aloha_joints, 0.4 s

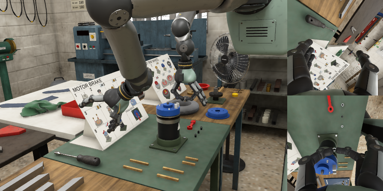R joints 89 23 -113 126 -71 -14 9, 346 -83 178, 0 1 -100, -100 -3 0, 4, tips 0 -13 129, 23 83 143, 0 9 130, -23 90 139. L joints 89 57 -136 123 5 -61 -43, 554 262 203, 78 4 -62, 53 48 70, 117, tips 0 69 145, 23 -66 147, 0 -66 147, -23 -66 147. Torso joints 904. Base. Camera -50 987 543, 47 -84 -28, -88 -48 -5
[1.554, 1.000, -2.375, 2.154, 0.091, -1.068, -0.744, 0.93, 0.000, 0.069, 0.145, 0.023, -0.066, 0.147, 0.000, -0.066, 0.147, -0.023, -0.066, 0.147, 1.561, 0.400, -1.973, 2.193, -1.233, -0.243, 0.149, 0.03, 0.000, -0.013, 0.129, 0.023, 0.083, 0.143, 0.000, 0.009, 0.130, -0.023, 0.090, 0.139, 0.904, 0.000, 0.000, 0.000]

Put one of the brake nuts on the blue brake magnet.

[1.555, 1.002, -2.370, 2.158, 0.082, -1.071, -0.739, 0.93, 0.000, 0.069, 0.145, 0.023, -0.066, 0.147, 0.000, -0.067, 0.147, -0.023, -0.066, 0.147, 1.583, 0.277, -1.919, 2.068, -1.247, -0.154, 0.329, 0.00, 0.000, -0.010, 0.127, 0.023, 0.082, 0.143, 0.000, 0.003, 0.127, -0.023, 0.086, 0.141, 0.903, 0.000, 0.000, 0.000]
